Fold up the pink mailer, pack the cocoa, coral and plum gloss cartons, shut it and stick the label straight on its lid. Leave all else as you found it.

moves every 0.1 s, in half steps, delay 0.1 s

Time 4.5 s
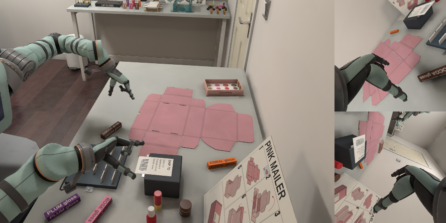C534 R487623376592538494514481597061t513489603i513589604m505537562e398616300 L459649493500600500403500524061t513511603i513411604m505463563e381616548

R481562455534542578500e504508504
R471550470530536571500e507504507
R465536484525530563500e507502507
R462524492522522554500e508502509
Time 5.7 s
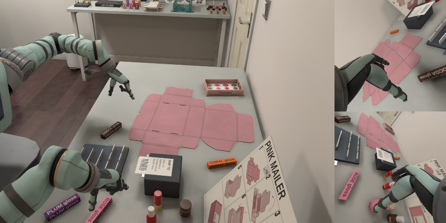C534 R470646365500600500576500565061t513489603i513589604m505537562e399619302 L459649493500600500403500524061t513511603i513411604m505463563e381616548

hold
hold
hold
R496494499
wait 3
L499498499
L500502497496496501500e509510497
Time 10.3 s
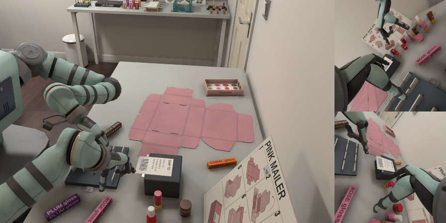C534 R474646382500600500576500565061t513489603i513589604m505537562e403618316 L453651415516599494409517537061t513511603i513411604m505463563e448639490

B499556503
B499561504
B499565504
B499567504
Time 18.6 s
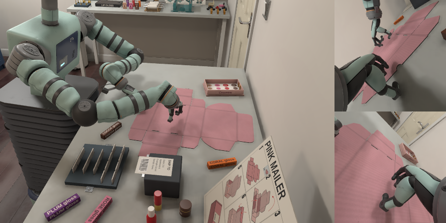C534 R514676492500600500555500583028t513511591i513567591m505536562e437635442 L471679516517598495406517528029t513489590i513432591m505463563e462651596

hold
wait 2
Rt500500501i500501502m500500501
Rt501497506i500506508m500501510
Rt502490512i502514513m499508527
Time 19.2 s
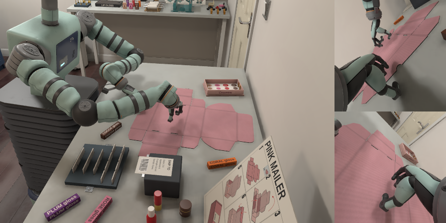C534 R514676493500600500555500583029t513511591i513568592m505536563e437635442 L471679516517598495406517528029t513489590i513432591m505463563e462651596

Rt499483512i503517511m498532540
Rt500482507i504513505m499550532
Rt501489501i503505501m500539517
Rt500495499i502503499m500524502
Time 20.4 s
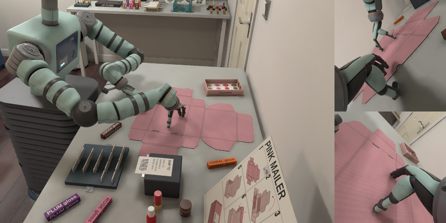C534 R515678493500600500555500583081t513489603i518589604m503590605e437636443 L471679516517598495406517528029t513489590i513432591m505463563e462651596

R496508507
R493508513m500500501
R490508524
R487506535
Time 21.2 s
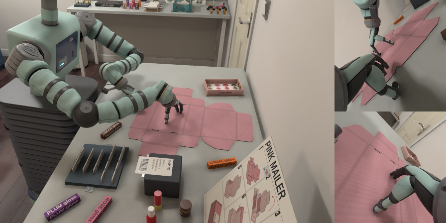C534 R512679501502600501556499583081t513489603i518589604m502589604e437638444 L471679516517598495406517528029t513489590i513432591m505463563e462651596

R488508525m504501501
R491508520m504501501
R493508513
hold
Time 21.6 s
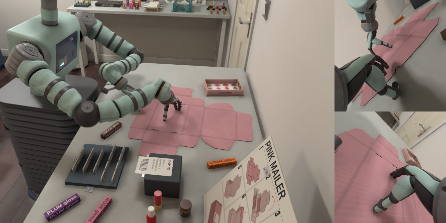C534 R510679506502600501556498583081t513489603i518589604m503591605e437638445 L471679516517598495406517528029t513489590i513432591m505463563e462651596

Rm503499501
hold
Rm503498501
hold
hold
Rm503497501
hold
hold
Rm503497501
Rm503496501
hold
hold
hold
Rm503496501
Rt500501500m503495501
hold
hold
hold
hold
Rm503494502
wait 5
Rm502493502
hold
hold
hold
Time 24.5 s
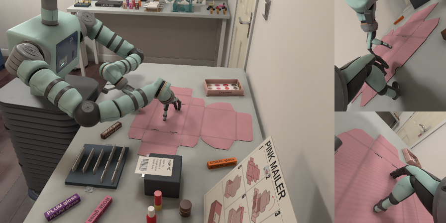C534 R510679506502600501556498583081t513490603i518589604m503590605e437638446 L471679516517598495406517528029t513489590i513432591m505463563e462651596

hold
hold
hold
Rm503493501
hold
hold
Rm503492502
hold
hold
hold
hold
Rm502493502
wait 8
Rm501492501
hold
hold
hold
hold
R496496496m502493502 L517462512501502501500
R500486489 L538430524503504503500e528454529
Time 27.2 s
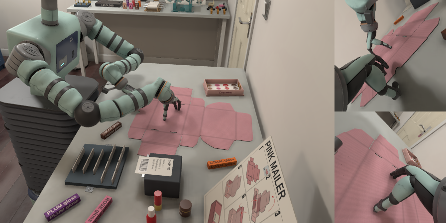C534 R510679506501600501556498583081t513490603i518589604m504589605e437638446 L472678516516599495406517528029t513489590i513432591m505463563e462651596

R509480469499500499500 L560448539504510507500e530440554
R518478449501500496500m499504499 L577478550507516513500e520444575
R522482439501500493500m498506498 L586490553508518514500
R522482437501500493500 L586494553507518513500
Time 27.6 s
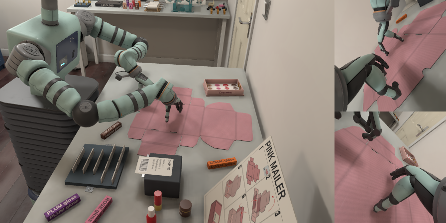C534 R513675498503600501555497583081t513490603i518589604m505585606e437636443 L487670525509600498408509537029t513489590i513432591m505463563e468640607

R521484435501500493500m499503499 L586498553507518513500
R522482437501502493500 L587498555508518514500
R523482438501502493500 L587498552508518514500
R523482438503500492500 L587498552507518513500
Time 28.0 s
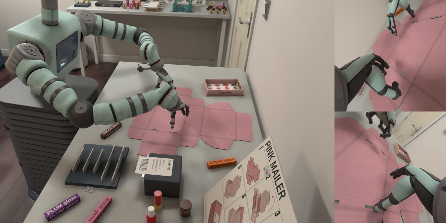C534 R519672484508600503556493583081t513490603i518589604m503589605e435635439 L506670537498600504413496550029t513489590i513432591m505463563e468632619

R522482437503500492500 L586498553507518513500
R521484438501500493500 L584498552507518513500
R519494445501500493500 L580504550508518511500
R515508455501502493500 L569516545507516510500
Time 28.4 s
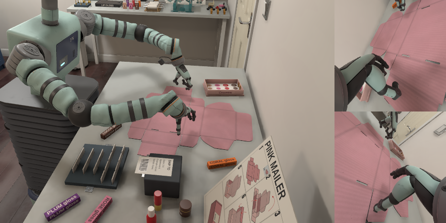C534 R525669470514599505555488583081t513490603i518589604m503589605e435632438 L525670549488599510422484561029t513489590i513432591m505463563e469627620

R507522473 L542536529506510506500
R500532492 L515550513
R497530500 L501544504501502499500
R497522503 L496528501
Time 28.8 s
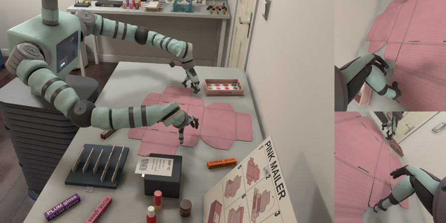C534 R527674465516598506555486582081t513490603i518589604m503589605e436634440 L534677554484598514427479565029t513489590i513432591m505463563e471629615

R496512507 L494512503
R493504510 L494504508
R493500515 L493500515
R491498520 L491500520
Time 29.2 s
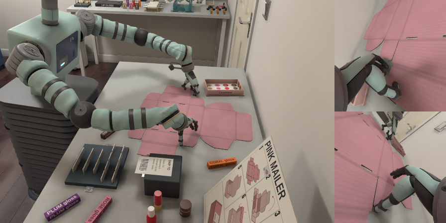C534 R526678466517598505555486582081t512489603i518589604m503589605e435636441 L533682555485598514427479565028t513489590i513432591m505463563e470631615

R491498525 L491500525
R491498528t502500500 L490498530i500500501
R490498532 L490498530
R488498531t503501500 L491498531
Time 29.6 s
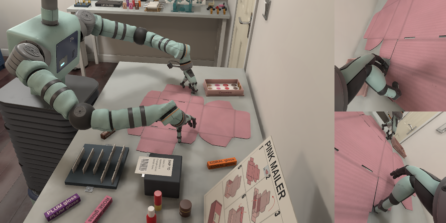C534 R525678471516599505555487582081t511489603i518589604m503589605e434637440 L532682560485598514427480565028t513489590i513433591m505463563e468631620

R490498530 L490500530
R490498527 L490500527
R493498521t502501500 L491500520
R494498514t502502501 L494500517i499499501
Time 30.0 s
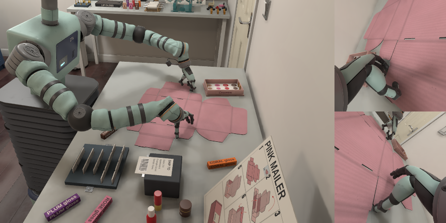C534 R523678477516599505555487582081t513490602i518589604m503589605e434638440 L530682566485598514427480565028t513489590i513433591m505463563e466631626

Rt502503501
R497498503t502504501
Rt502505501
Rt502505501
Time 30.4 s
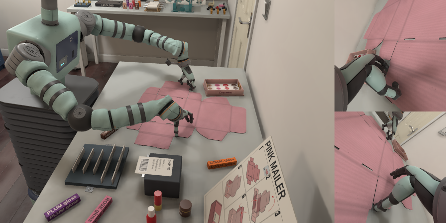C534 R522678479516599505555487582081t514491603i518589604m503589605e433639440 L530682568485598513427480565028t513489590i513433591m505463563e465631627

Rt501503500
Rt500501500
hold
hold
Li500498501
hold
hold
Li499498501
hold
Rt500501500
hold
Rt499501500
hold
Rt499501500
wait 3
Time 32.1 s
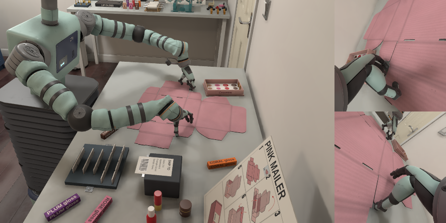C534 R522678479516599505555487582081t513493603i518589604m503589605e433639440 L530682568485598513427480565028t513489590i513432591m505463563e465631627

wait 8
R499488499 L499490501
R500476500 L499474499
R491466520500500503500t499498501 L483450488499498499500
R480466542497500506500t500496500e510480499 L461436477499494496500i500501499
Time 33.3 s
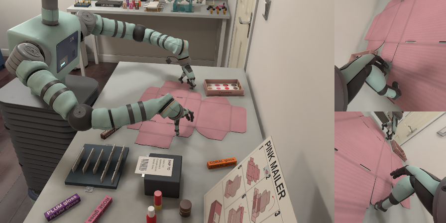C534 R523675479516599505555487582081t513494603i518589604m503589605e434638440 L530678568485598513427480565029t513489590i513431592m505463563e465630628

R472480560497500508500 L438452460494490491500
R469500572497500511500 L426478447492486489500
R471510576497500511500t500499500 L422494440493484487500i500501500
R472510577497502511500 L422498440493482487500
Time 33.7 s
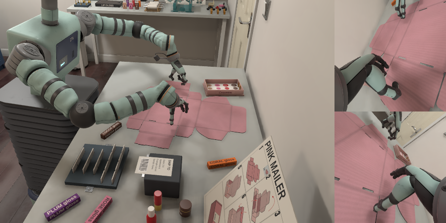C534 R517673493509600502556493582081t513490603i518589604m503589605e435635440 L516670558491599508420488559029t513489590i513432591m505463563e464627633

R471510576496502513500 L422496440492482489500
R471508570497500511500 L420496438492484489500
R481504544499500507500 L419496440492484489500
L419496440490484487500
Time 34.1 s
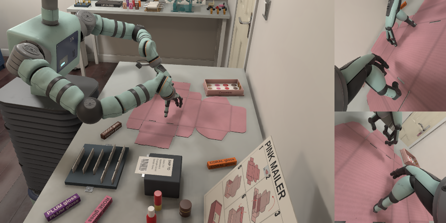C534 R511676509500600500557500582081t513489603i518589604m503589605e439636447 L499670545501600502413500548028t513489590i513432592m505463563e464631630

L420496438492484486500
L420498438493484487500
L422500440492484489500
L429506444493486490500
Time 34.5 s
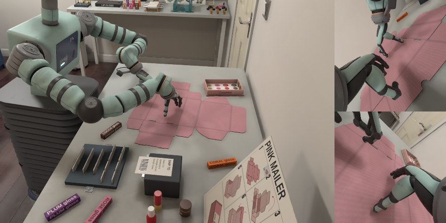C534 R511676510500600500557500582081t513490603i518589604m503589605e440636448 L482670531511599496408512537028t513489590i513432592m505463563e466639617

L447526451496490493500
L465542461499494496500
L482528481
L493508496
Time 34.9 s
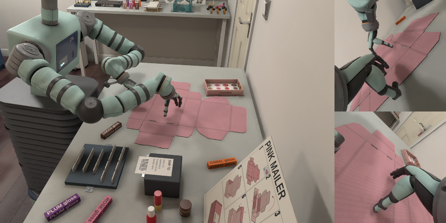C534 R511676509500600500557500582081t513490603i518589604m503589605e440636448 L472676521516598495406517530028t513489590i513433592m505463563e463650602

hold
hold
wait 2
Ri499500500m500490501
Ri497500500m500468493
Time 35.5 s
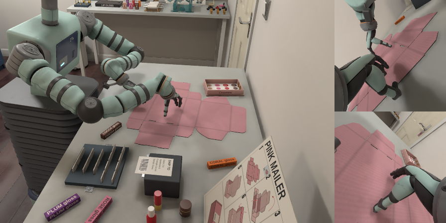C534 R511676509500600500557500582081t513490603i518589604m503589605e440636448 L472677521516599495406517530028t513489590i513433592m505463563e462651602

Ri496500500m501452473
Ri496500500m502459461
Rm502479465
hold
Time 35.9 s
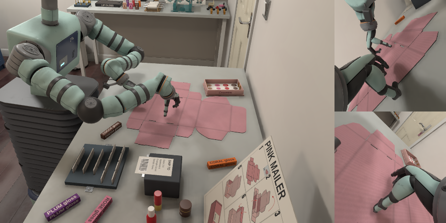C534 R511676509500600500557500582062t513489603i514589604m505539575e440636448 L472677521516599495406517530028t513489590i513433592m505463563e462651602

hold
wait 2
Rt500502501i500494502
Rt500507501i500489497
Rt500510499i499485491
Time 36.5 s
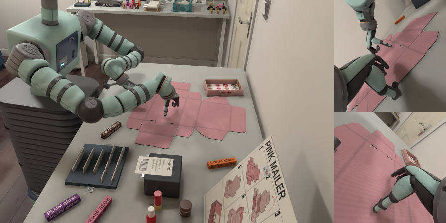C534 R511676509500600500557500582061t513490603i513588604m505537563e440636448 L472677521516599495406517530028t513489590i513433592m505463563e462650602

Rt500512494i500488488
Ri500491489
Ri500497494
Rt497499492i500497497
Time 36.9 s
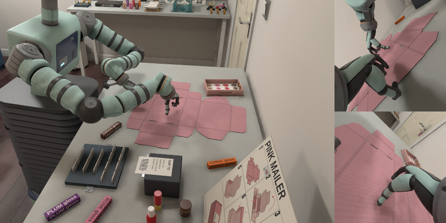C534 R511676509500600500557500582035t515506603i513571594m505537563e440636448 L472677521516599495406517530028t513489590i513433592m505463563e462651602

hold
Rt499499488i500499500
Rt499501493
Rt500504495
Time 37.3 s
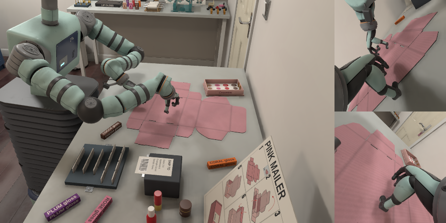C534 R511676509500600500557500582033t513507597i513568591m505537563e440636448 L472677521516599495406517530028t513489590i513433592m505463563e462651602

hold
Rt500502501i500497500m500500499
R497506500t500498501i500499500 L499500501
R496518501t500501500i500499500 L500502500
R497522503t500501498i500501500 L500504500
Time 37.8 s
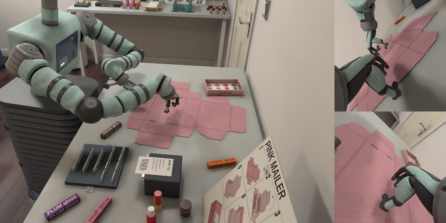C534 R511677509500600500557500582029t513510592i513566591m505537562e439636448 L472677521516599495406517530028t513489590i513433592m505463563e462651602

R499520501 L499504501
R497516500 L499504501
R497512500 L497504500
R497506500 L497502500
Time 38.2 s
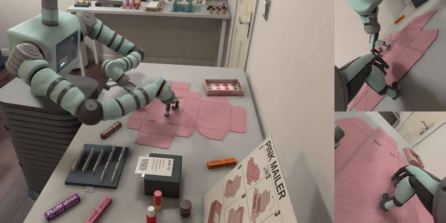C534 R511682510500600500557500582029t513511591i513567591m505537562e439639449 L472679521516599495406517530028t513489590i513433592m505463563e462651602

hold
hold
R496514501 L503500500
R491522503i500501501 L503504500
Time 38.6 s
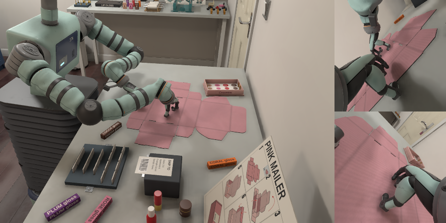C534 R511682510500600500557500582029t513511590i513567591m505537562e439639449 L472679521516599495406517530028t513489590i513433592m505463563e462651602

R490524501t501500500 L503510500
L506514500e504496501
Rt504499501 L507508499e506492500
Rt504498501 L510500499
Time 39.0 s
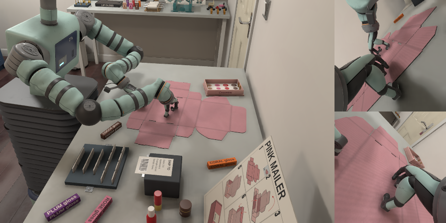C534 R510682510501600500558500582028t510512590i513568590m505537562e438639449 L473682521517598495406517530028t513489590i513433592m505463563e462650603

Rt505498501 L513502499
Ri500499502 L513500499
Rt505497501
hold
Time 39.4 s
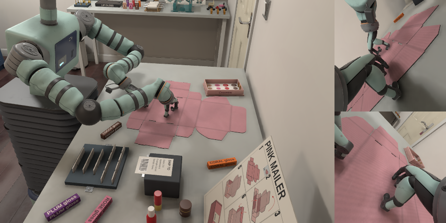C534 R510682510501600500558500582028t510512590i513568590m505537562e438639449 L474682521516599495406517530028t513489590i513433592m505463563e463649603

R496524501i500499503 Lt499499500
Rt506497501
L506502500
R493524499 L508502500
R493524496t507497500 L513500499
Ri500500502 L513498499
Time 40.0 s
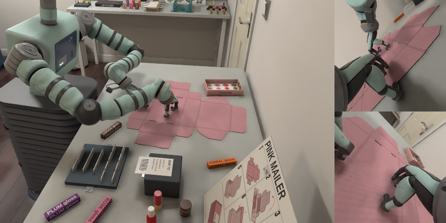C534 R510682510501600500557499582028t511511591i513567591m505537562e438639449 L475682520516599495406517531030t513490591i513433592m505463563e463649603

Rt507497500i500500502 L510492499t499496499
Rt508497500 L510486499t498495499
L510478499t498494498
L513472499
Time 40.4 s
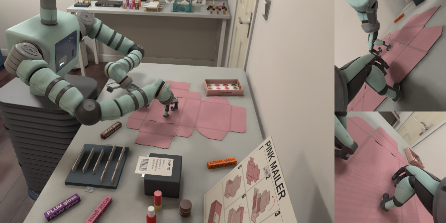C534 R510682510501600500557499582029t512511590i513568591m505537562e438639449 L475680520516599495406517531032t514493592i513433592m505463563e464648603

L516470496t497493497
L518470496t497492496
L524470496t497491496e514478497
L528470495t497490495e516476496
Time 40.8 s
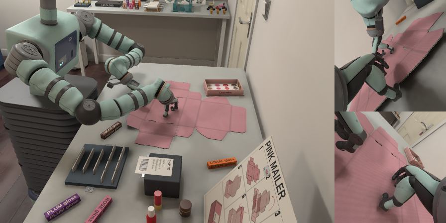C534 R510682510501600500557499582029t514511591i513568591m505537562e438639449 L477675520516599494406517531032t514493592i513433592m505463563e465647602

L531474495e511480497
Rt505497500 Lt497490495e507488499
L517502497t498492496
Rt504497500i500498502
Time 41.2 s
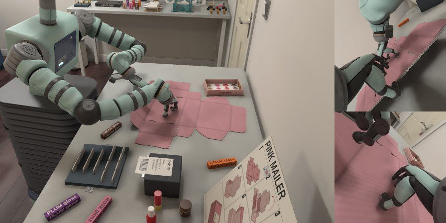C534 R510682510501600500557499582029t515511591i513569591m505537562e438639449 L479669519516599495406517531028t513489590i513433592m505463563e467642601

hold
Rt503497500 Lt499498498
Lt499500499
R499526499t502497500 L506514511t500501500
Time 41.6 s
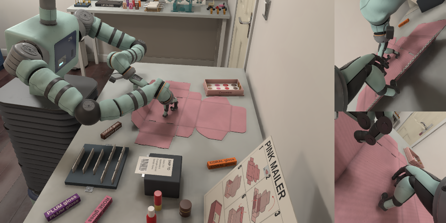C534 R510682510501600500558499582029t515511591i513569592m505537562e438640449 L480668519516599495406517531023t512484588i513433592m505463563e468642601

R501526496 L483524539t500502500
R503526494i500498501 L471534562t498502500
R501526496t501498500 L478538566t500504501
Rt499498500 L495540561e481500569
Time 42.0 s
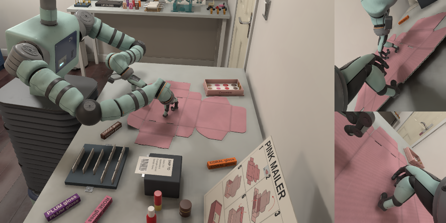C534 R510682510500600500557500582030t516510591i513567592m505537562e439639449 L476673527516598495406517530024t512485589i513433592m505463563e465646608

Rt498499500 L512538555t501503501e485486568
Rt498499500 L524528544e489482555
Rt497499500 L532514519e500482525
Rt497500500 L540492498
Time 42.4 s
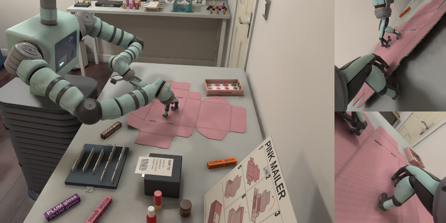C534 R510682510500600499557500582030t516510591i513567591m505537562e439639449 L477681539517598494406518531028t513488590i513432592m505463563e461644622

Rt496500500i500500502 L540460489
L537444489
Rt495501500i500501502 L540448489
L545462489
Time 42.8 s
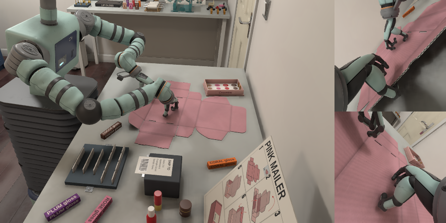C534 R510682510500600499558500582030t516510591i513567591m505537562e439639449 L485674538516598495406517531029t513489591i513433592m505463563e464638622

Rt494501499i500501501 L550472488
L554482486e513476490
Rt493501499 L557494487t500498499e511482489
L555504488e507492487
